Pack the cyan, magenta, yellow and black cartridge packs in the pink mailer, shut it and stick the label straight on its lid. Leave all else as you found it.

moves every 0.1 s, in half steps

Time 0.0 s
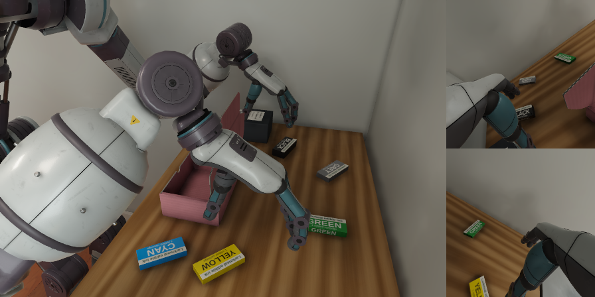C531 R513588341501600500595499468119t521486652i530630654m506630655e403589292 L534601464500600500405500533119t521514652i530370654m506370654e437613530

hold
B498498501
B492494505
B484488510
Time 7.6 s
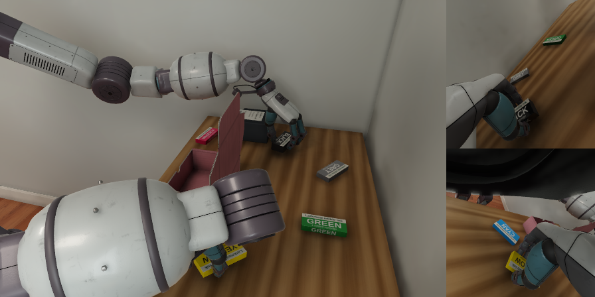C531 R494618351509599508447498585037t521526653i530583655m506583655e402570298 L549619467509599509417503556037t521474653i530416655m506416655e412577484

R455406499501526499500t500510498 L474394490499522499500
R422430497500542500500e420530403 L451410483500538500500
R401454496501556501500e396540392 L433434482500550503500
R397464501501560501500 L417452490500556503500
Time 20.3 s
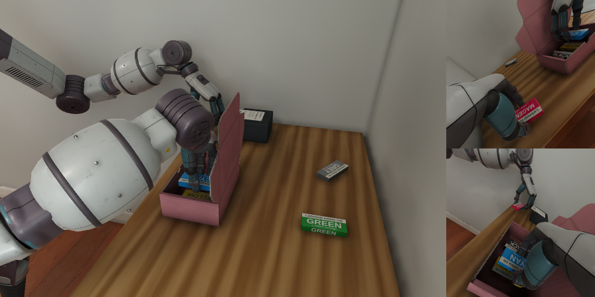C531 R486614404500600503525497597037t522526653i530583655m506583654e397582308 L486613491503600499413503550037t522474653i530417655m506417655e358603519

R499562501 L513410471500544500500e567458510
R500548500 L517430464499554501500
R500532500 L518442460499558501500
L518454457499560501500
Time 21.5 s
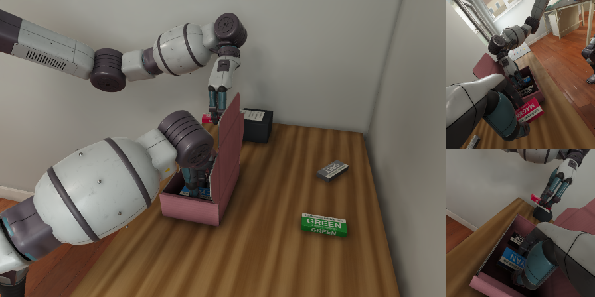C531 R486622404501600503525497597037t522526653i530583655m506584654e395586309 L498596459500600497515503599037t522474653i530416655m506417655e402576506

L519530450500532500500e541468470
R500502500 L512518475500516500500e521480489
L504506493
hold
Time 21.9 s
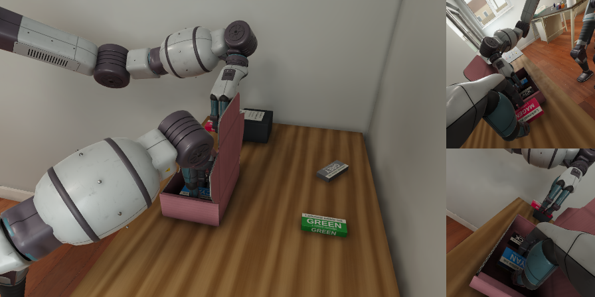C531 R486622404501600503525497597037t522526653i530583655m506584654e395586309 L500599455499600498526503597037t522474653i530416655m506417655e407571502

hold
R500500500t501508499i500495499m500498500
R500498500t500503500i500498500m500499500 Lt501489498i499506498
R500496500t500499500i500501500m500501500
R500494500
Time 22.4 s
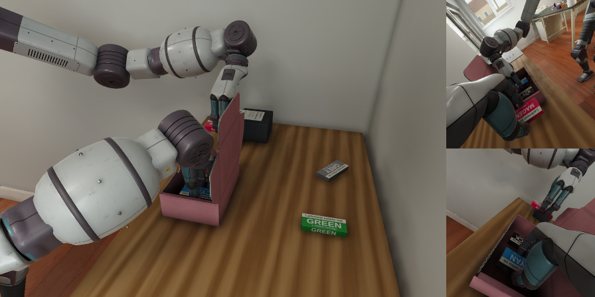C531 R486622404501600503525497597039t521525654i530584655m506584655e395586309 L500599455499600497525503597037t522474653i530417654m506417655e407572502

R500486500t500499500i500501500
R500474500i500501500m500501500
R501446501t500497500i500503500m500503500
R500420497501502501500t500494500i500508500m500508500
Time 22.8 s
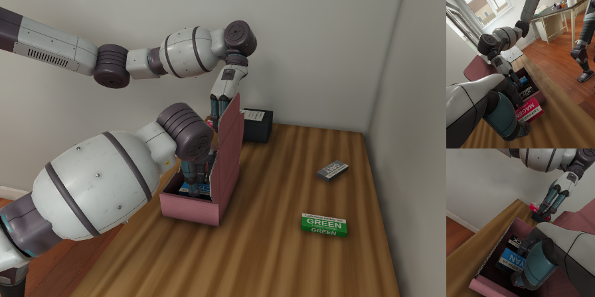C531 R486617404501600503525497597043t521523654i530586655m506586655e396585308 L500599455499600497525503597037t522474653i529416654m506417655e407572502

R492404482510508501500t500492500i500512500m500511500
R480408463520518502500t500491500i500512500m500512500 L497500494
R466430439534528504500t500492500i500510500m500511500 L490502467
R455452424544536502500t500496500e401552410 L483502433
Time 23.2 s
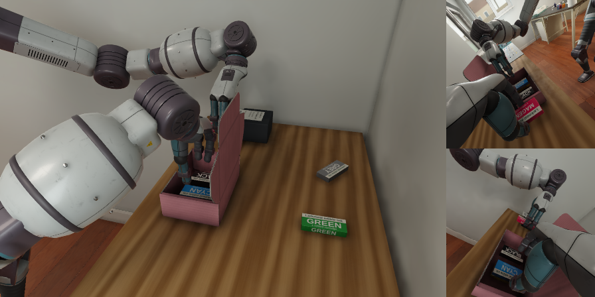C531 R483598398501599515536485592067t521513654i530600655m506600655e391584299 L499600453499600497525503597037t522474653i529416654m506417655e407572502

R451468415548540503500t500499500m500503500 L476502405
R452466413551542503500 L471502392
R461464418551542503500t500501500 L468506390
R477462425550540502500 L471514395
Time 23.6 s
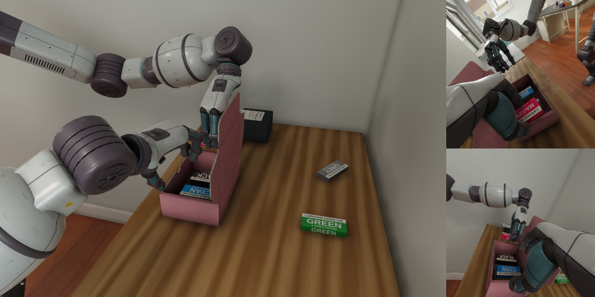C531 R473590382508588547560458568071t521512654i530603655m506603655e366597283 L494601432499600498525502597037t522474653i529416654m506417655e407578495

R515452438544536502500 L481536423
R554446452537532501500 L488566457
R588444475527524497500 L495582485
R597450491517516496500 L501578499
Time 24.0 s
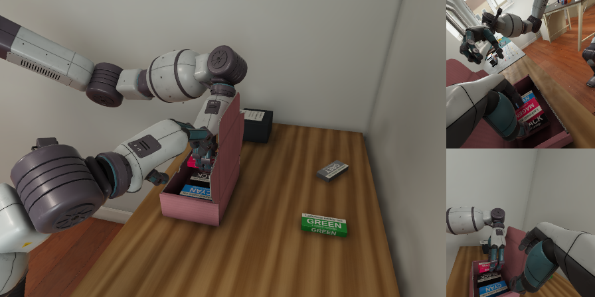C531 R482579373520573565572444541070t521512654i530603655m506603655e360601284 L491611420499600498525502597037t522474653i529416654m506417655e405584489

R586458497511510497500 L501558501
R564470498507508498500 L500536500
R534484498 L499514499
R511494499501502499500
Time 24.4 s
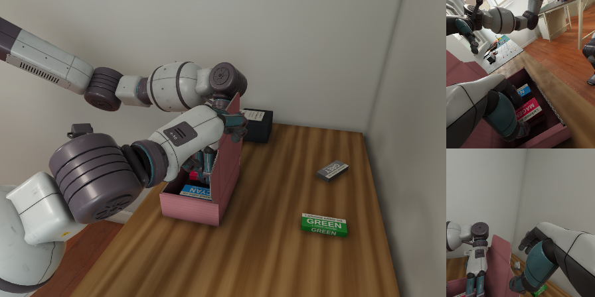C531 R496572373524569568573441534070t521512654i530603655m506603655e369599289 L491620421499600497525503597037t522474653i529416654m506418655e403587489

hold
hold
Lt500492499i500505499
L500498500t500497500i500502500m500501500
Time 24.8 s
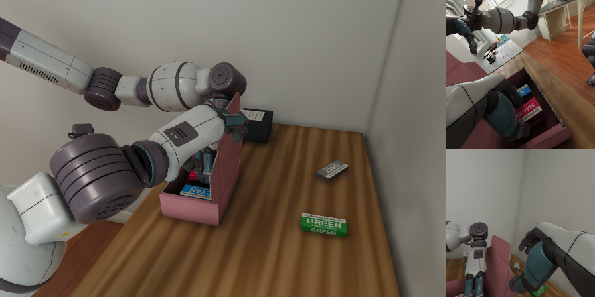C531 R496572373525569568573441533070t521512654i530603655m506603655e369599289 L491620421499600497525503597037t522474653i529416654m505418655e403587489

L500496500t500501500i500499500m500499500
L500494500
L500488500i500499500m500499500
L500476500t500501500i500499500m500499500
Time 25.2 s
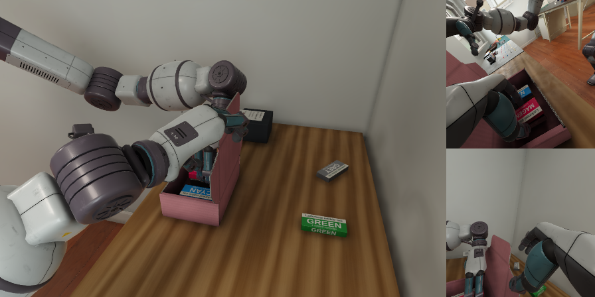C531 R496572373525569568573440533070t521512654i530603655m506603655e369599289 L491619421499600498525503597040t522476653i529415654m505416655e403587489

L500454500t500503500i500497500m500497500
L502432504t500506500i500492500m500492500
L501416520496496502500t500508500i500489500m500487500
L499414540490490508500t500509500i500488500m500487500
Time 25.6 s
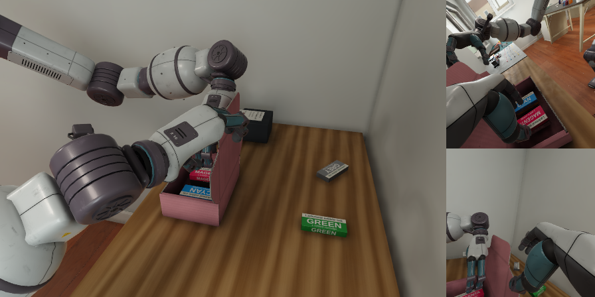C531 R496572372525569568573440533070t521512654i530603655m506603655e369599289 L491604423499600496523504597058t521483653i529405655m505405655e405583491

R500500500 L498430571482482514500t500508500i500490500m500489499
L499448594477476520500t500504500
L499460608474472522500t500501500
L502460605473470521500t500499500
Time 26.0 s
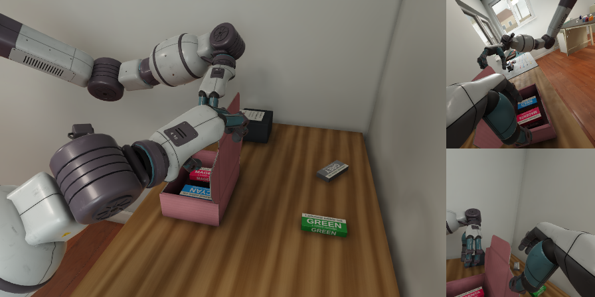C531 R496572373525569568573440533070t521512654i530603655m506603655e369599289 L490592441488597479505522597071t521488653i529397655m505397654e401582500

L516456590470468521500
L532452569466464523500e490494523
L554450533463464523500
L571450502463464520500
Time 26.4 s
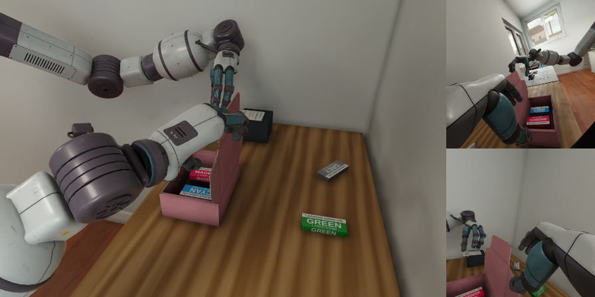C531 R496571373525569568573440533070t521512654i530603655m506603655e369599289 L497581451483586452477544587070t521487653i529397655m505397654e399581505

L581454473463466517500
L582458464465466514500
L569466466474472511500
L550474475480480507500
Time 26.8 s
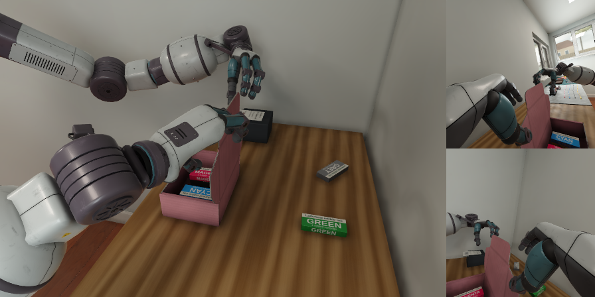C531 R496572372525569568573441533070t521512654i530603655m506603655e369599289 L511573445486573433458557570070t521487653i529397655m505397654e404580496

L526486486489488503500
L510498492
hold
hold
hold
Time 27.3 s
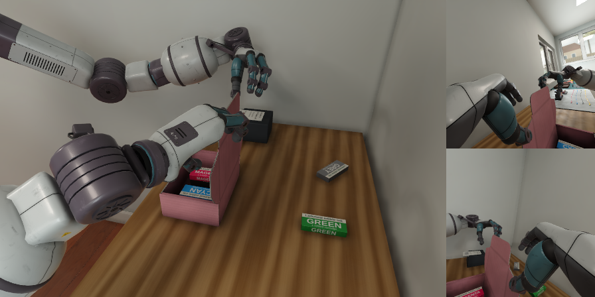C531 R496572373525569568573440533070t521512654i530603655m506603655e369599289 L515571443488569429453560565070t521487653i529397655m505397654e405581494

hold
R507502522499498499500 L495502476500500497500
R514504547497496494500 L488504451500502494500
R521506575495494493500 L482508424500504492500
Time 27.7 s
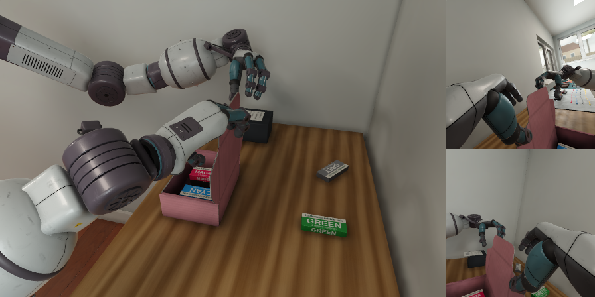C531 R498572379525569568571439536070t521512654i530603655m506603655e371599292 L513572437489569429455561566070t521487653i529397655m505397654e404583492

R522508582494492489500 L482508419501508487500
R515504573489484479500 L478508429500516476500
R504502549483478468500 L478504456500522465500
R494500530480474463500 L479502476498526458500
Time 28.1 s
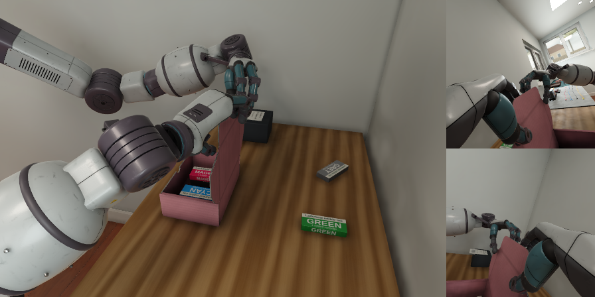C531 R500573392529571564555433549070t521512654i530603655m506603655e378598299 L509573424495571430476567570070t521487653i529397655m505397654e404587486

R490500520480472463500 L481498488499528456500
R485504511480470463500 L481502497499530456500
R480508507478472461500 L480506504501530457500i501500500
R479510505477476460500 L479512505502526456500
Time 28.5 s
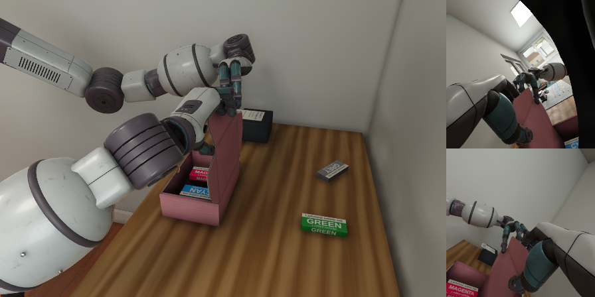C531 R497574394537571560525431568070t524513654i530603655m506603655e380597300 L506574424503571430511569571070t524487654i529396654m505397654e406586484

R479514505475480459500t498500499i500500499 L479516505502520453500
R480520504473486459500t497500499 L480522507503514452500t496501499e480518517
R482526502471492460500t496499499 L482526505506508452500
R485530502470500465500t496498500 L483530506509498454500t496502499
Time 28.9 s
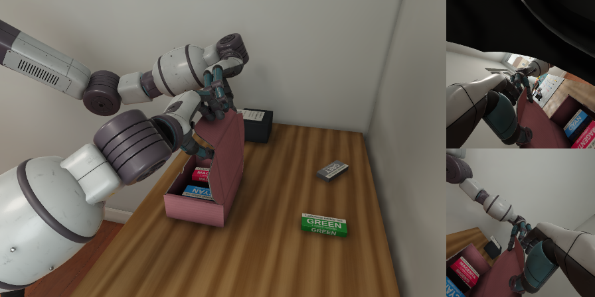C531 R494577395553569550500441581069t522514653i530605654m506603655e378598298 L502577425522569431539559571070t523486653i529395654m505397654e402589486

R485532502472508469500t496497500 L485532505511490458500t496502500i501503500
R490530502476516476500i501497501 L490534505510484468500t497502500i501504500
R494528500482520484500t499499500 L496530502507480477500t500500501
R499524499488518492500t501500500 L500526503505480486500t502500500i501505500
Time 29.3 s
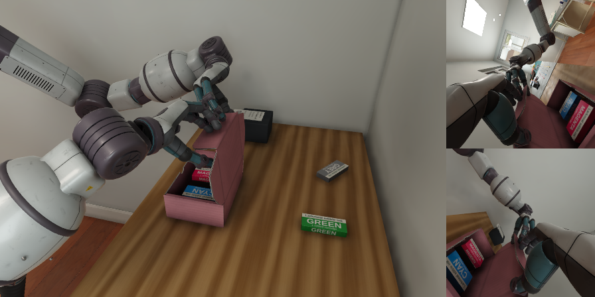C531 R492583394568566533502454589072t519512653i530605655m506603655e372600295 L501583426544566439541546579072t520488653i530395654m505397654e392598490

R500518500491514495500t502501500i500496500 L501518501505484491500t502499500
L501510501
R500500500i500496500 L501502501501498499500
R500480497501496501500i500496500 L500484503499504501500i500504500
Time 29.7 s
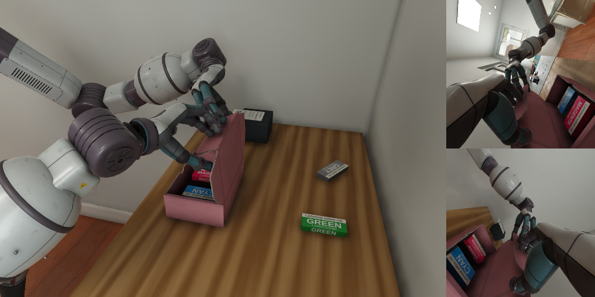C531 R492584394570566528505456590070t521513653i530603655m506603655e370602295 L501584426548565442539544581070t521487653i531397654m505397654e388601491

R498460496506494505500 L502464507497508506500
R499450483516506512500 L508450518491494519500
R500454465525524517500i500501500 L519452533487474529500i499503500
R495466434528536517500i500503500 L528466561484462529500i499501501
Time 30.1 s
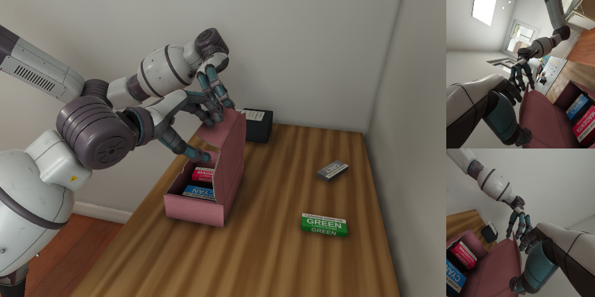C531 R492575389567568531517446582069t521513653i530601655m506603655e371601294 L504575431544568441525554581068t521487653i530400654m505397654e391598492

R490478413525540514500 L535480583487460523500i499499500
R489490414517534510500 L532492581490468517500i500498500
R494494435510524507500 L527494560492476512500i500498499
R498498463506514503500 L516498533495486506500i500498500
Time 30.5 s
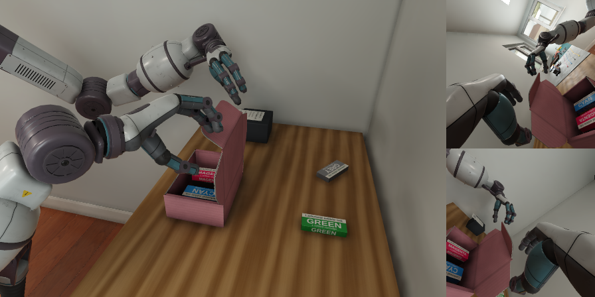C531 R490572373567570525537439570070t521513653i530603655m506603655e361606293 L510572446547569446501561579069t521487653i530398654m505397654e388598497

L506502511499494501500
hold
hold
hold
hold
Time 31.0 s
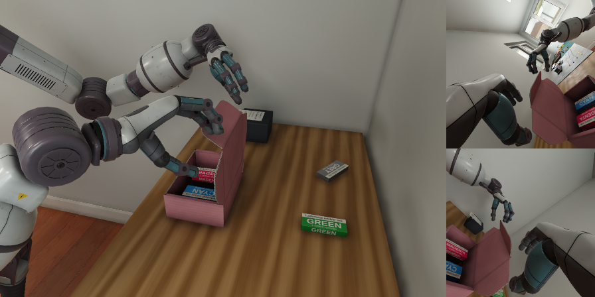C531 R490572372568569524538439569070t521513653i530603655m506603655e360607293 L510573446548569446501561579070t521487653i530397655m505397654e388598497

R500506497493488496500t500504500i500497500m500496500e505484480 L502504504504510493500t500496500i500503500m500503500
R500510492484476491500t500508500i500493500m500493500 L502510507511522485500t500492500i500507500m500507500
R499514483477466487500t500510500i500490500m500490500 L505514513515534478500t500490500i500510500m500510500
R499520480471460484500t500511500i500489500m500489500 L505520513519542474500t500489500i500511500m500511500
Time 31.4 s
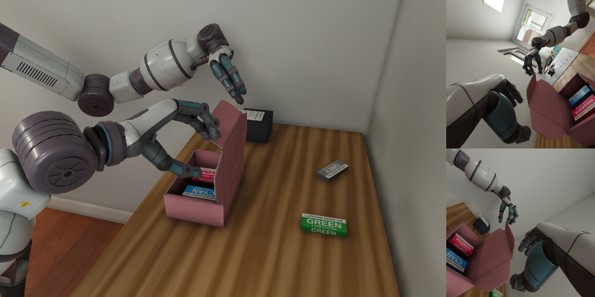C531 R490574371568568527524444579056t521520653i530597655m506596655e361601285 L510574447547568444517556581056t521480653i530403655m505403654e391594498

R499520480469454483500t500503500i500495500m500495500 L505522515520544469500t501500500i500501500m501500500
R498520482469452483500t500502500i500495500m500496500 L506520517520544469500t500497500i500503500m500501500
R499518483469452483500t500502500 L506520517520544472500t500501500i500503500m500502500
R499520486469452483500t500503500 L506520514521546471500t500496500i500505500m500505500
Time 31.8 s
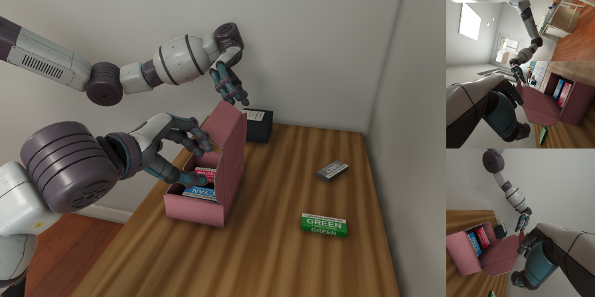C531 R489578368567566533491463592044t521525653i530589655m506589655e366591276 L511578450543565438552538577047t522476653i530409655m506408654e401584498

R504524487468452485500t500502500i500498500m500498500 L509526508521544471500t499500500i500501500m500499500
R508530494468454485500t500505499i500496499m500497499 L510530498521544471500t500496500i500503500m500501500e544440499
R525542512468454485500t500499500i500500499m500500499 L515544478521544471500t500499500i500501500e544442494
R538554529470458486500t500500501i500502500m500501500 L516552458521540473500m500501500e540454477
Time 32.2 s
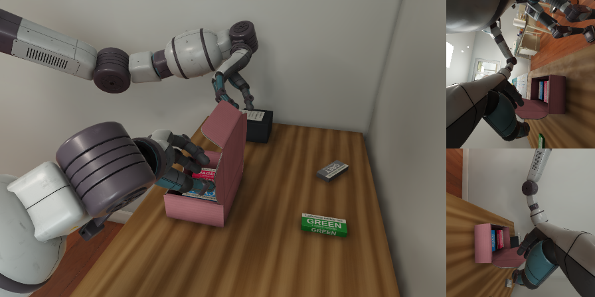C531 R491584367564566540457486589037t521529653i530586654m506587654e376585278 L513585450538565434580513559042t521473653i530413655m506410654e409572497

R538546548477474490500t500499501 L510544441515524481500t500496500i500502500m500501500e521490471
R528526555488496495500 L499524439509506490500t500499500i500499500
R509510543493516499500 L487510458506486497500t500498500i500501500
R497498524497530500500 L483498480501472499500t500501500i500498500m500501500
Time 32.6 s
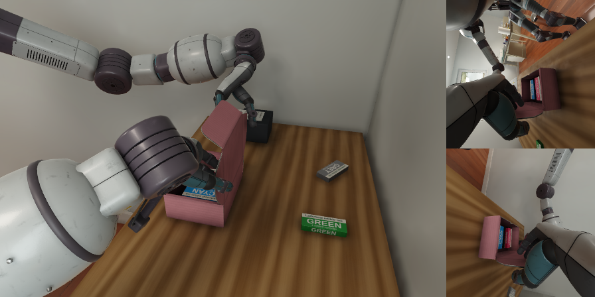C531 R498592377564567538450498587041t521527654i530588655m506588654e384583286 L514592439539567437585502553040t521472653i530413655m506411654e410574493

R491496510499536499500 L486496495499464499500i500499500
R491500510500536500500 L487500496497464500500
R492500512501536499500 L490500493497464500500
R494500513501536499500t500501499 L490502493499464499500
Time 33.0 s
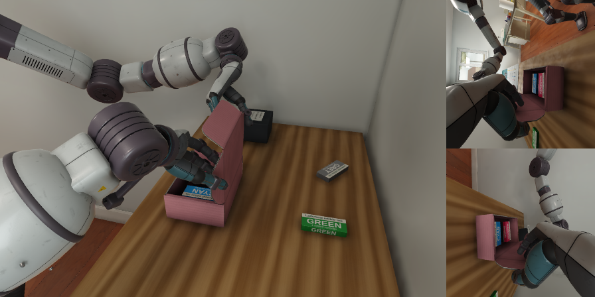C531 R496591378571567520473499596042t521527654i530588655m506589654e379586284 L512591438553567449569502573042t521474653i530412655m506411654e400584499

R492500512500536500500 L487500494499466499500
R494500513500536500500 L487500494500466500500t500498500
R492500515501534499500t501502500 L488500492500466500500
R492502517500532497500t501503500i500499500m500499500 L488500489499468499500t501497500
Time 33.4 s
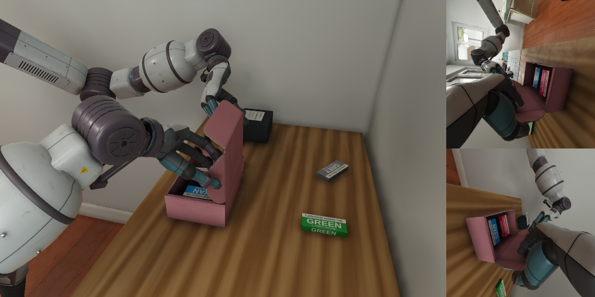C531 R495591380574567503498498600042t521526653i530588655m506588654e377590286 L510591437564568463549501587042t521474653i530412655m506412654e391592502

R492500517499532499500t501506499i500496499m500498499 L487500488499468499500m500500501
R492502517500532500500t501510498i500494499m500497499 L488500489499468499500t501496500m500500501
R494502519500532500500t501509499 L488500489499470499500
R497502519499530499500t500498501i500504501m500502501 L488500486499472499500
